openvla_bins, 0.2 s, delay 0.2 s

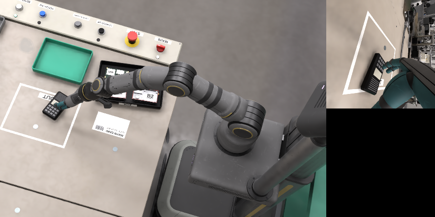R -341 -36 1792, -29 -14 95, -86 48 -19, 81, tips 13 -18 99, 19 96 100, 3 97 101. Camera 1708, 10 -40 -91

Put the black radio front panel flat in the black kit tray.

117 130 124 127 114 105 255 127 125 126 128 130 126 128 130 126
